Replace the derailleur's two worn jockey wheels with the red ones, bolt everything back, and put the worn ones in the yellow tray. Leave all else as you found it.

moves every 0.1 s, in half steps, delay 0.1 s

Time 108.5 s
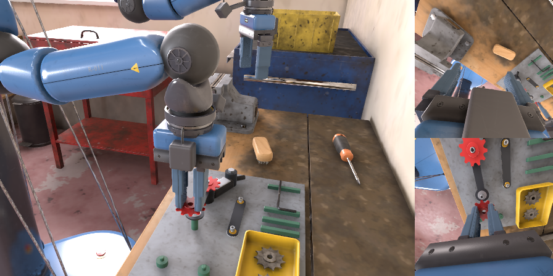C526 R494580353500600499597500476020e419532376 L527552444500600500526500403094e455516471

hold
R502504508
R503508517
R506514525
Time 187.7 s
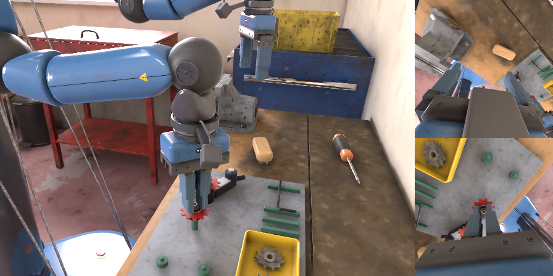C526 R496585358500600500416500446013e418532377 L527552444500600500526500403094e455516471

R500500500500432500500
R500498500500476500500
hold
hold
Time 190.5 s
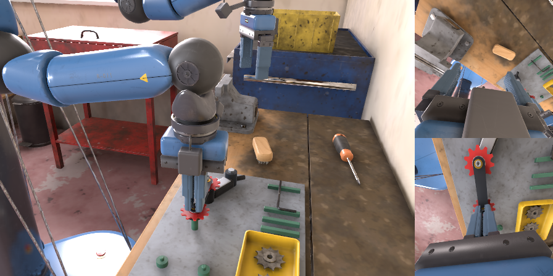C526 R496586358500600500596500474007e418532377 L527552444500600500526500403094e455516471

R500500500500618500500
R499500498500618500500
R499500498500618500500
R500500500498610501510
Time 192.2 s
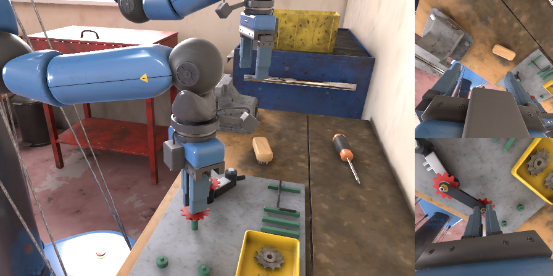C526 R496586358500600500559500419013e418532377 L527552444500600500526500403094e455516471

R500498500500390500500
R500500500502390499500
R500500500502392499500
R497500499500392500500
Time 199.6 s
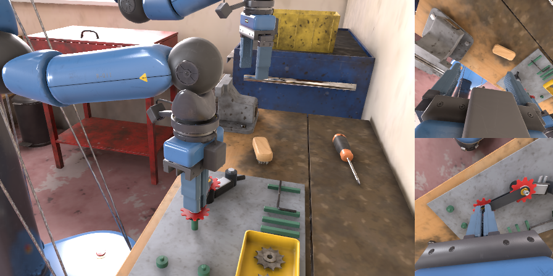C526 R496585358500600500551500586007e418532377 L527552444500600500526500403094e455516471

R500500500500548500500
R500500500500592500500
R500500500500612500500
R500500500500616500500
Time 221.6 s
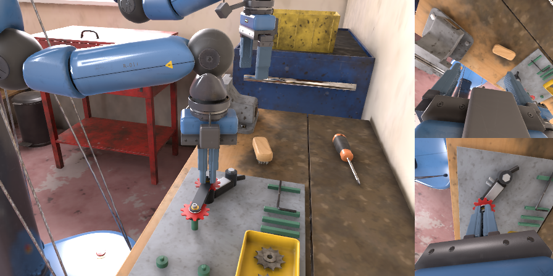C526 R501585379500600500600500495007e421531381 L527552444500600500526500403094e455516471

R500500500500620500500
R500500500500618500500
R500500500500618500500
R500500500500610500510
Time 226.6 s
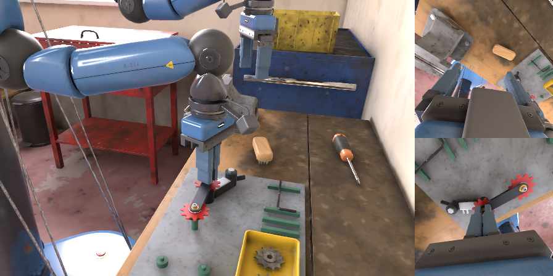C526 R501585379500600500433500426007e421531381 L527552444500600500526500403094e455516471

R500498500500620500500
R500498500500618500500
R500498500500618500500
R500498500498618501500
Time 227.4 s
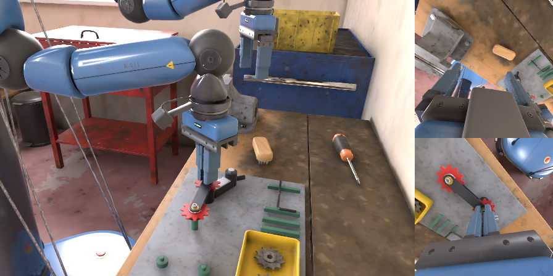C526 R501586379500600500443500582007e421531381 L527552444500600500526500403094e455516471

R500498500500618500500
R500498500500620500500
R500498500499618498500
R500498500499618498500
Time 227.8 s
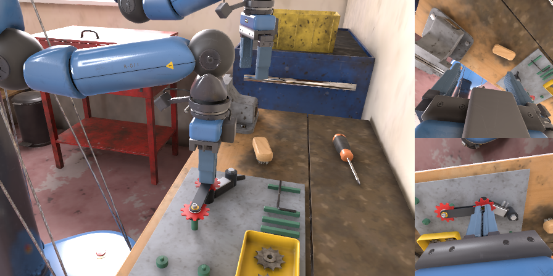C526 R501586379500600501528499596007e421531381 L527552444500600500526500403094e455516471

R500498500500618500500
R500498500500620500500
R500498500500618500500
R500498500500618500500
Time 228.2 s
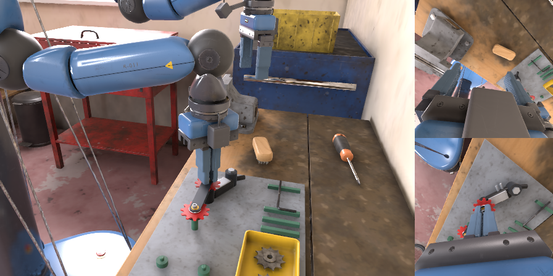C526 R501586379500600500593500538007e421531381 L527552444500600500526500403094e455516471

R500498500500618500500
R500498500500618500500
R500498500500618500500
R500498500500618500500
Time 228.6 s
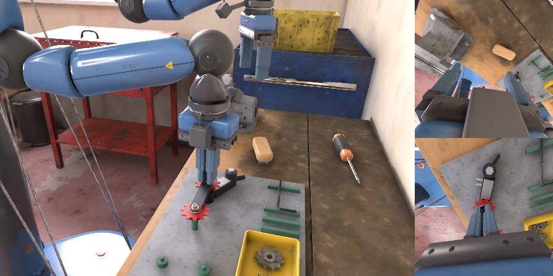C526 R501586379500600500588500452007e421531381 L527552444500600500526500403094e455516471

R500498500498620501500
R500498500497610499510
R500498500499568498506
R500498500500524500500
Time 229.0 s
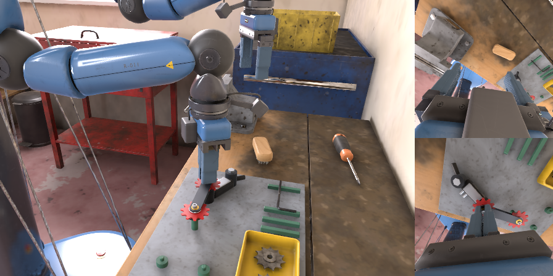C526 R501586379500600500524500403007e421531381 L527552444500600500526500403094e455516471

R500498500500504500500
hold
hold
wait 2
R500500500500450500500
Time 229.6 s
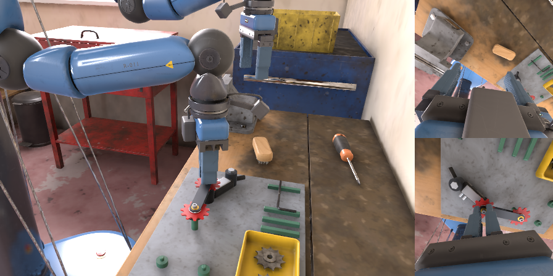C526 R501585379500600500520500402013e421531381 L527552444500600500526500403094e455516471

R500500500500400500500
R500500500500384500500
R498500501500382500500
R498500501500382500500
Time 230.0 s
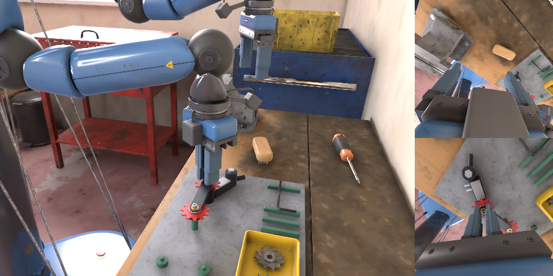C526 R501586379500600500571500429013e421531381 L527552444500600500526500403094e455516471

R500498500500382500500
R500498500500382500500
R500498500500382500500
R500500500500382500500
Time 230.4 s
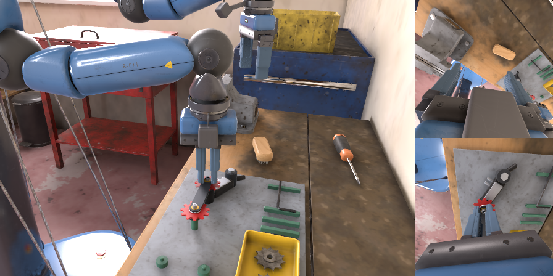C526 R501585379501600500599499511013e421531381 L527552444500600500526500403094e455516471

R500500500500382500500
R500500500500380500500
R500498500500380500500
R500498500500382500500
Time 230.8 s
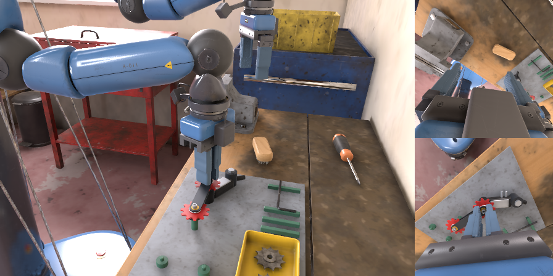C526 R501586379501600500553499585013e421531381 L527552444500600500526500403094e455516471

R500500500500382500500
R498500501498382501500
R498498501498380501500
R500498500500380500500
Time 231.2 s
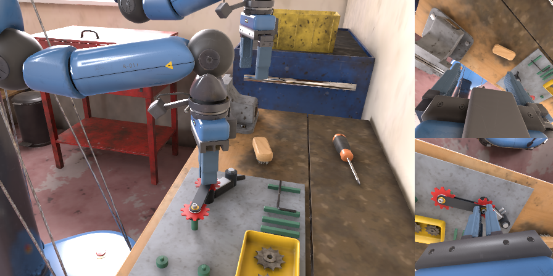C526 R501586379500600500468500595013e421531381 L527552444500600500526500403094e455516471

R500500500500382500500
R499500498500382500500
R499500498500382500500
R500500500500382500500
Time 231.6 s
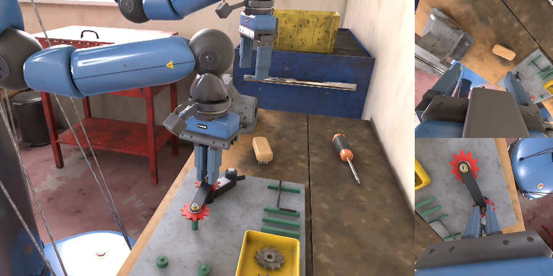C526 R501585379500600500406500533013e421531381 L527552444500600500526500403094e455516471

R498500501500382500500
R500498500500380500500
R500498500500382500500
R500500500500382500500
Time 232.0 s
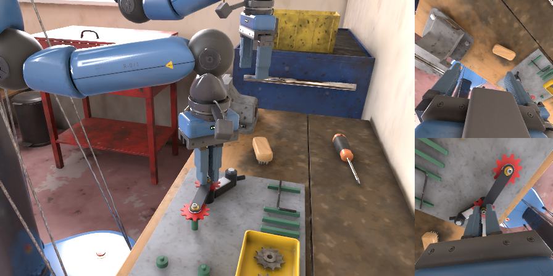C526 R501585379500600500415500447013e421531381 L527552444500600500526500403094e455516471

R498500501500388500487
R498500501500430500500
hold
hold
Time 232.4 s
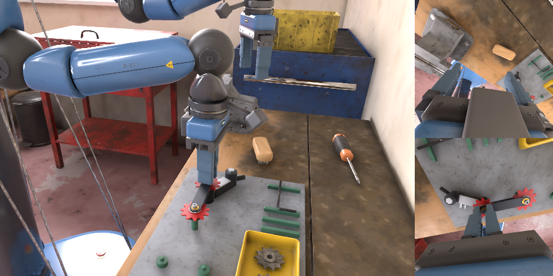C526 R501585379500600500473500404013e421531381 L527552444500600500526500403094e455516471

hold
hold
R500498500500508500500
R500498500500550500500
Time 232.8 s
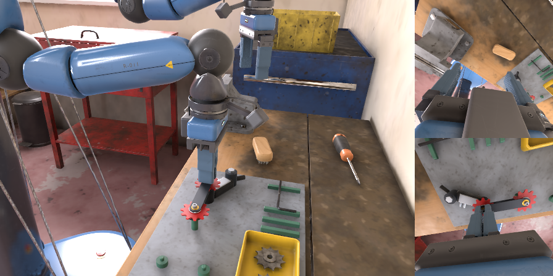C526 R501585379500600500474500403007e421531381 L527552444500600500526500403094e455516471

R500498500500594500500
R500498500500614500500
R500498500500618500500
R500498500500618500500
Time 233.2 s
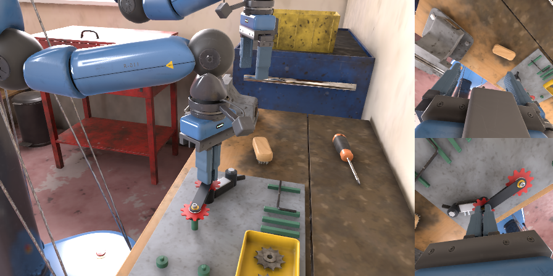C526 R501585379500600500425500434007e421531381 L527552444500600500526500403094e455516471

R500498500500618500500
R500498500500618500500
R500498500498618501500
R500498500498620501500
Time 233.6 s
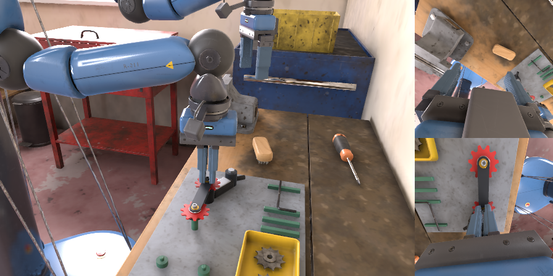C526 R501586379500600500401500517007e421531381 L527552444500600500526500403094e455516471

R500498500500618500500
R500498500500618500500
R500498500500618500500
R500498500500618500500
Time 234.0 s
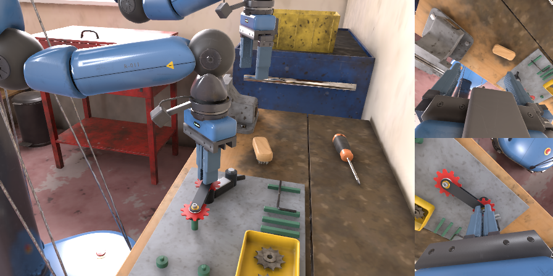C526 R501586379500600500452500588007e421531381 L527552444500600500526500403094e455516471

R500498500499618498500
R500498500499618498500
R500498500500620500500
R500498500500620500500
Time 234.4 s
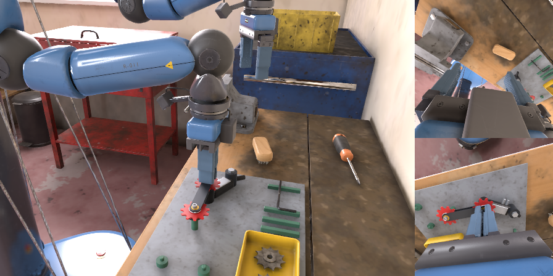C526 R501586379500600500538500592007e421531381 L527552444500600500526500403094e455516471

R500498500500618500500
R500498500500618500500
R500498500500618500500
R500498500500618500500
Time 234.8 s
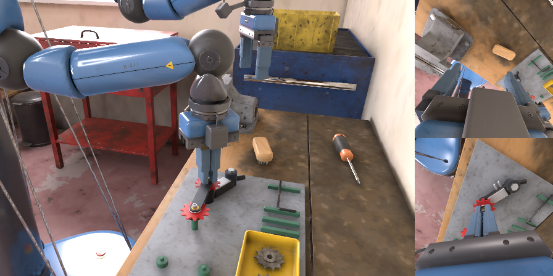C526 R501586379500600500596500528007e421531381 L527552444500600500526500403094e455516471

R500498500499618498500
R500498500499618498500
R500498500500620500500
R500498500500620500500
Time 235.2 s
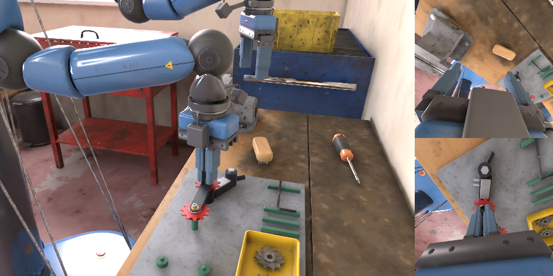C526 R501586379500600500582500442007e421531381 L527552444500600500526500403094e455516471

R500498500500610500510
R500498500500568500506
R500498500500524500500
hold
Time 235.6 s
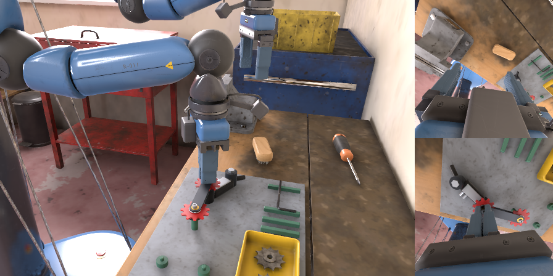C526 R501586379500600500521500402007e421531381 L527552444500600500526500403094e455516471

hold
hold
hold
hold
R500500500500452500500
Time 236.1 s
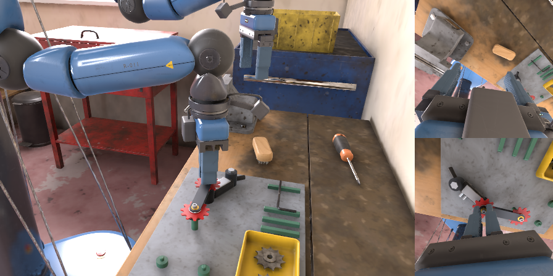C526 R501585379500600500520500402013e421531381 L527552444500600500526500403094e455516471

R500500500500402500500
R500500500500384500500
R498500501500384500500
R498500501500384500500
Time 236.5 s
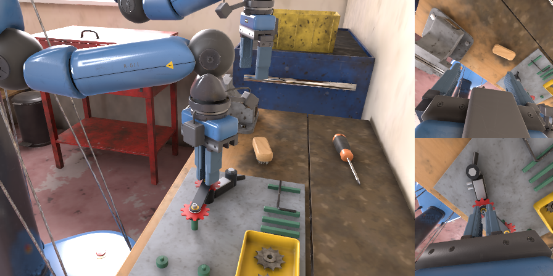C526 R501586379500600500578500437013e421531381 L527552444500600500526500403094e455516471

R500498500500384500500
R500498500500384500500
R500500500500382500500
R500500500500382500500
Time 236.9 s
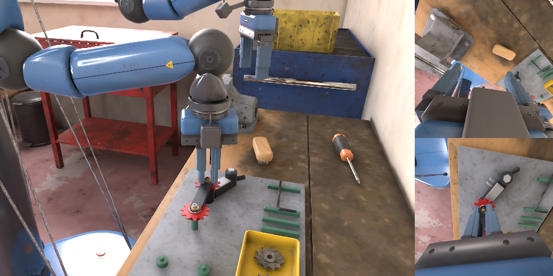C526 R501585379500600500598500520013e421531381 L527552444500600500526500403094e455516471

R500498500500384500500
R500498500500384500500
R500500500501384502500
R500500500501384502500
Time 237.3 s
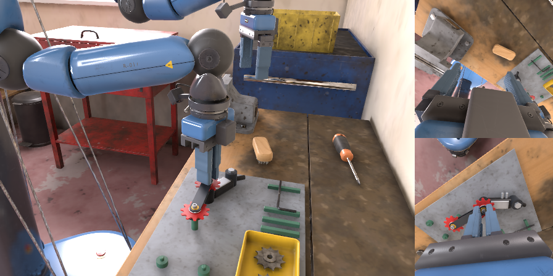C526 R501585379500600500547500588013e421531381 L527552444500600500526500403094e455516471

R500500500500384500500
R498500501500384500500
R498498501500384500500
R498498501500384500500
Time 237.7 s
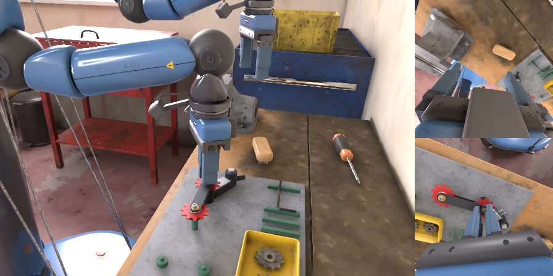C526 R501586379500600500462500593013e421531381 L527552444500600500526500403094e455516471

R500500500500382500500
R500500500500382500500
R500500500500384500500
R499500498500384500500
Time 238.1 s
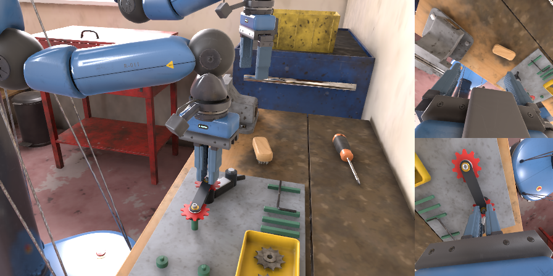C526 R501585379500600500404500529013e421531381 L527552444500600500526500403094e455516471

R499498498500392500487
R500498500500432500500
hold
hold
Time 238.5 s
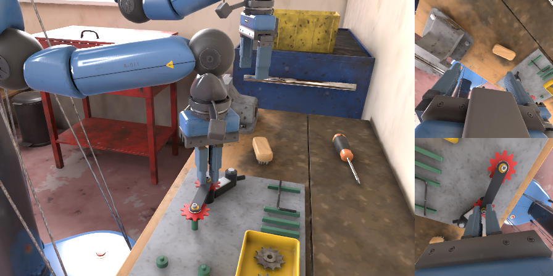C526 R501585379500600500406500467012e421531381 L527552444500600500526500403094e455516471

hold
hold
R500500500500508500500
R500500500500548500500
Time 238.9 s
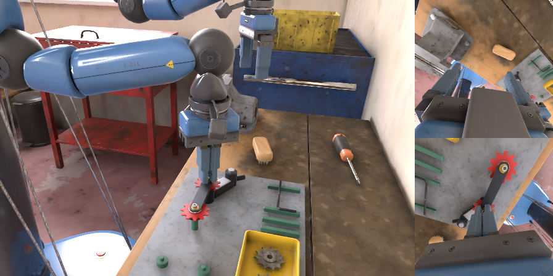C526 R501585379500600500405500468006e421531381 L527552444500600500526500403094e455516471

R500500500500592500500
R500500500500612500500
R500500500500616500500
R500500500500618500500
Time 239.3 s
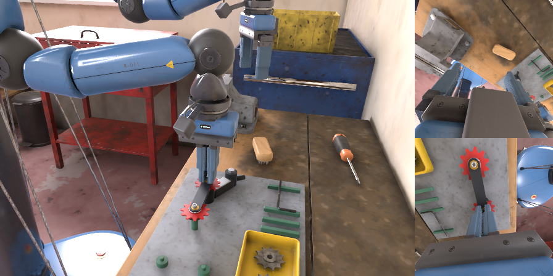C526 R501585379500600500406500535006e421531381 L527552444500600500526500403094e455516471

R500500500500616500500
R500500500500616500500
R500500500500618500500
R500500500500616500500
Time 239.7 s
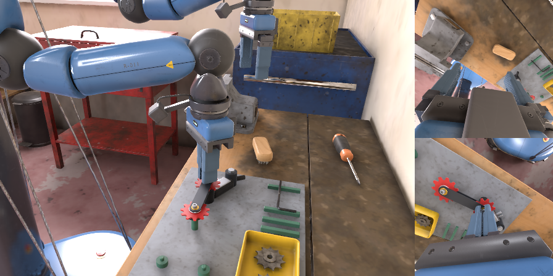C526 R501585379500600500467500595006e421531381 L527552444500600500526500403094e455516471

R500500500500616500500
R500500500500616500500
R500500500500616500500
R500500500500616500500
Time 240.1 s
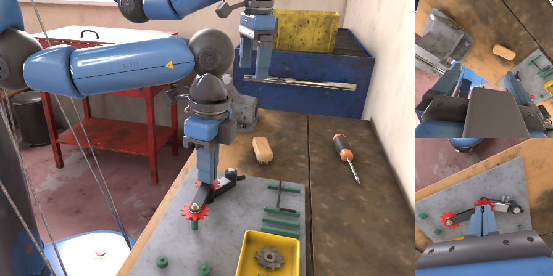C526 R501585379500600501552500586006e421531381 L527552444500600500526500403094e455516471

R500500500499618498500
R500500500499618498500
R500500500500618500500
R500500500500618500500
